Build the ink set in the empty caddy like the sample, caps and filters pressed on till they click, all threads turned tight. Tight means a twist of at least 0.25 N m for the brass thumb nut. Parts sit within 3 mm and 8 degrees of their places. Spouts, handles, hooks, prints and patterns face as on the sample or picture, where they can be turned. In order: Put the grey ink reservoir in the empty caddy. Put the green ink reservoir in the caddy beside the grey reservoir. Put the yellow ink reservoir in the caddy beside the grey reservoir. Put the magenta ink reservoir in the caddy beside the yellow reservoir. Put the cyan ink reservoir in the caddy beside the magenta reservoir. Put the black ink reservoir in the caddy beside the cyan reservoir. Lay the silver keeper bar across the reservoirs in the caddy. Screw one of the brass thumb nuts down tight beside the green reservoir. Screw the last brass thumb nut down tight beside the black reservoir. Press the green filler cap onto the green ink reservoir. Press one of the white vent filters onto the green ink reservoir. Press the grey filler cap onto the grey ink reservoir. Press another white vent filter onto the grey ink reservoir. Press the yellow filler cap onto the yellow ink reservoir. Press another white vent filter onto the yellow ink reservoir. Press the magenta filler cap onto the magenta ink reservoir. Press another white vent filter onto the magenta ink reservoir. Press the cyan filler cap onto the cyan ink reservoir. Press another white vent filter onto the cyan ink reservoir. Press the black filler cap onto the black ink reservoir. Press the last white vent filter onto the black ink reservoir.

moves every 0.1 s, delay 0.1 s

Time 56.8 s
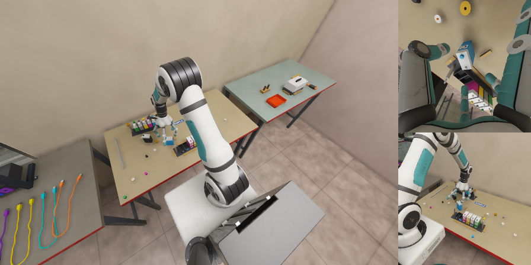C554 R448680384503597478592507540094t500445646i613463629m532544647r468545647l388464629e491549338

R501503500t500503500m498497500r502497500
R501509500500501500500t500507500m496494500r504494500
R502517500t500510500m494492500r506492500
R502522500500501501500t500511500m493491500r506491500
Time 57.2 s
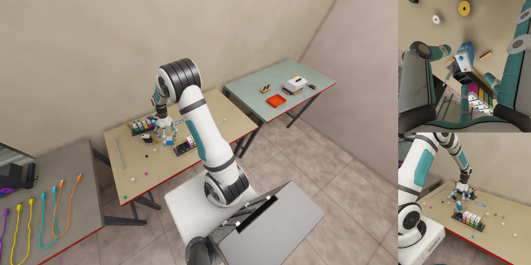C554 R448685385503597478592507539082t500451646i613463629m529539647r471540647l388464629e490552340

R502520500500501501500t500511500m493490500r507490500
R502514499t500511500m493490500r507490500
R501507499t500511500m493491500r507490500
R501503499t500503499m498497499r502497499l500500501
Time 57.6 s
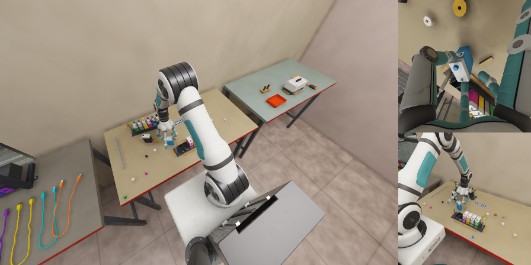C554 R449692384502597477592507538054t500465647i613463629m521528647r479529647l388464629e488555342

R501500500t500508497i497501502m496494497r504494497l502501502
Rt500512495i494502505m494492496r507491496l505502505
Rt500513495i494502505m494491496r507490496l506502505
Ri494502505r507488496l506502505
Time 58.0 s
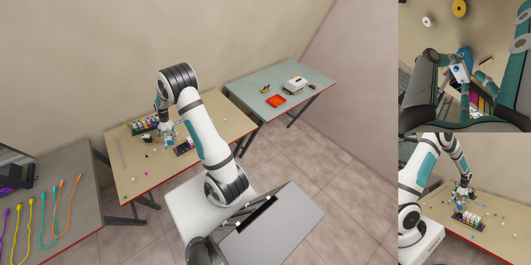C554 R448692384502597478592507538046t500469645i609464633m516522644r481529646l390465632e488555343

Rt500511496i494502505m497496499r506486495l506502505
Ri494502505l506502505
Ri494502504l506502504
Rt500511496i494502504r506485495l506502504
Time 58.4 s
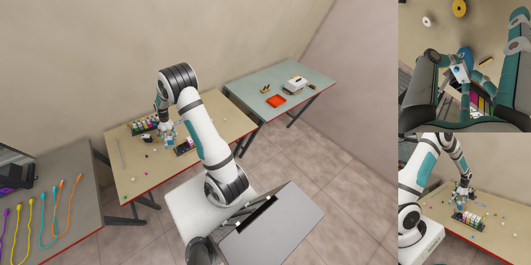C554 R448692384502597478592507538041t500469645i601467639m512517642r482529646l398467638e488555343

Ri495502503l507502504
R502498499i495502503l507502504
R502495499
R502488499501498500500i496502502l505502503
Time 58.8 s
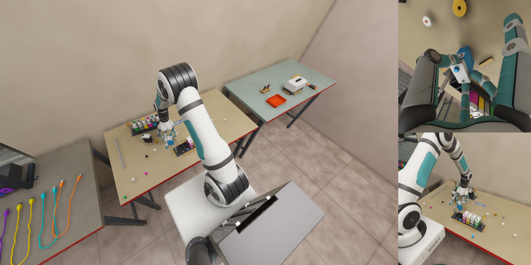C554 R449691384502597478592507538041t500470645i596469642m512516642r481530647l405469642e488555343

R504480499501493501500
R509475496503480503500t500512496i497501502m499499500r506483494l503501501
R515474494504468504500i496501502
R517476492505461503500
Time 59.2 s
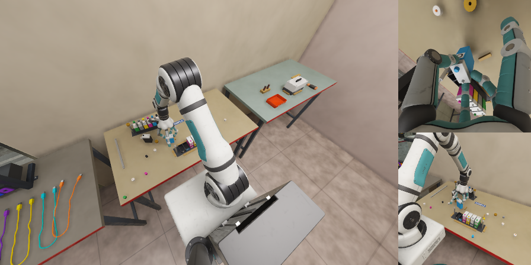C554 R452682383504598482578508562041t500470646i591470644m512516642r481530647l410471645e492547336

R518479491505459502500i499500500l501500500
R518481491504459501500i499500500
R519483491503459500500
R519484491502459499500
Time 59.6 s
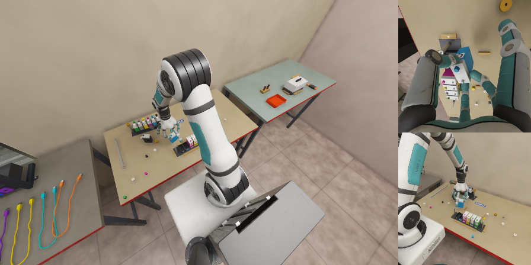C554 R460674380509599493527504596040t500470646i589471645m511516642r481530647l411471645e497539327

R520485491502459498500
R520486491502459497500
R521487490501459496500
R522488490500460495500
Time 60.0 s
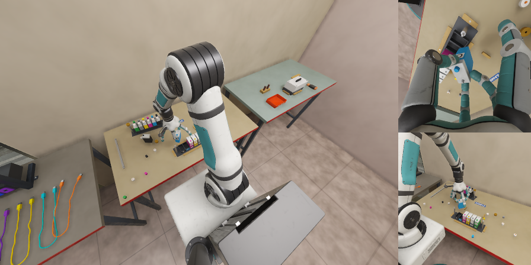C554 R468669376514599503466502594040t500470646i589471645m511516642r481530647l411471645e503533319

R522490490500462494500
R520495491500470494500
R517498492500479496500
R511500495500488498500
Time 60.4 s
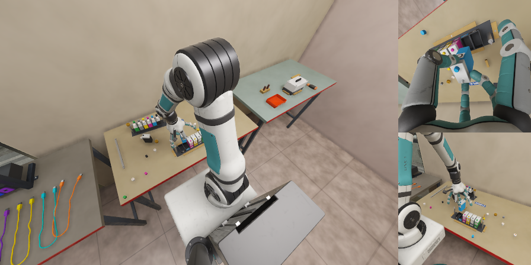C554 R475666373518598510430505571040t500470646i589471645m511516642r481530647l411471645e507530314

R506500497
R503500499
hold
hold
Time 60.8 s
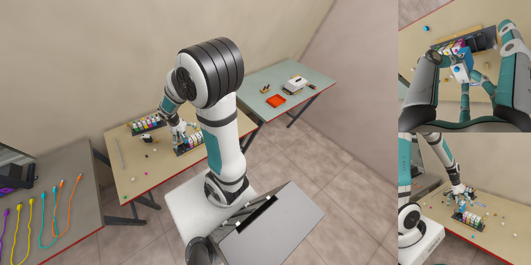C554 R477667372519598512425506566040t500470646i589471645m511516642r481530647l411471645e508529312

hold
R501502499500499500500
R501507499
R501516500499499501500
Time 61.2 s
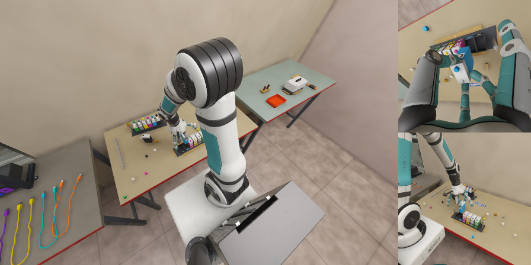C554 R477668372519598512425506566040t500470646i589471645m511516642r481530647l411471645e508529313

R501525500499499501500
R502529500
R502528499
R501522499
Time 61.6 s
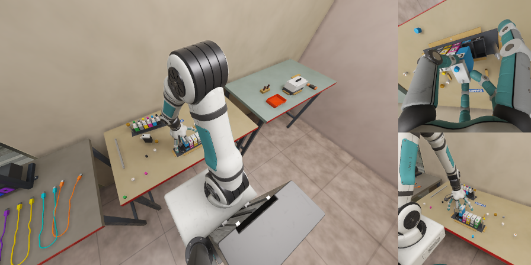C554 R478679372518598511424507565040t500470646i589471645m511516642r481530647l411471645e503533319

R501516499
R501513499
R501512499
R501510500
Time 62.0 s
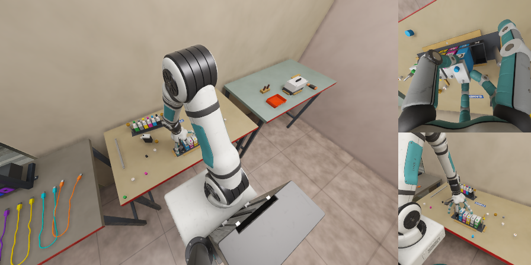C554 R477687372518598511424506565040t500470646i589471645m511516642r481530647l411471645e499537324

R502508500
R502505500
R501503499
Rt500511495r507482493
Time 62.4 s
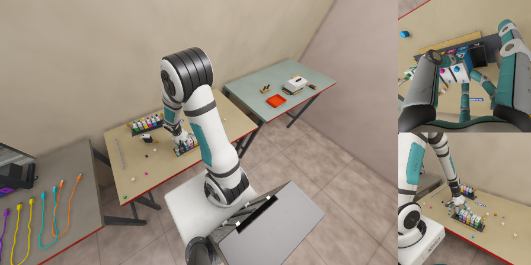C554 R478690372518598511424506565040t500470646i589471645m511516642r481530647l411471645e497539327

hold
R502499500
hold
Rt500508497r506487496
Rt500503499r502495499
Rt500499500r499500500
Rm501501500
Rt500499500r499500500
Rm501502500r499500499
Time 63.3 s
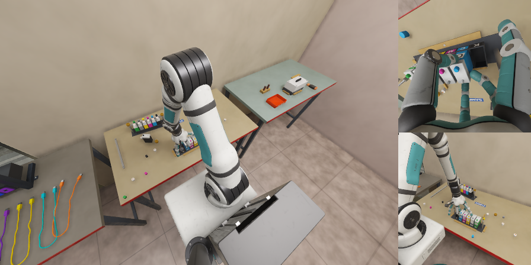C554 R478690372518598511424506565044t500468647i589471645m512516642r479531647l411471645e496539327

Rt500497500i502500499m503504501r498502500l498499499
Rt500493499i509497495m507510502r496505499l491497495
Rt500490500i513496492m511514503r494507499l487496493
Rt500489500i513496492m512516503r493507499l483495490
Rt500489500i512496492m511515502r493508500l486496491
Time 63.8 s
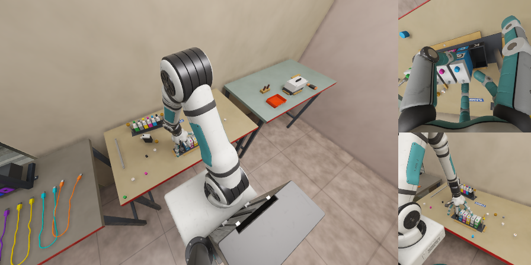C554 R478690372518598511424506565058t500462646i596469641m518525644r476535647l404469641e496539327

Rt500489500i509497494m509513501r493508500l490497492
Rt500490500i508497494m507510500r494507500l495498495
Ri506498495m505507500r497504500l497499497
Rt500497500r499501500l498499498
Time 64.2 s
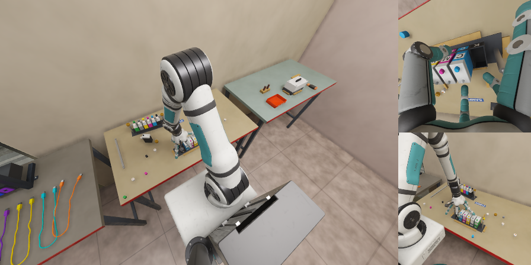C554 R478690372518598511424506565088t500448646i609465633m530541646r468544646l391465632e496539327

Rr501499500
Rl496499496
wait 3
Rl496498496
hold
hold
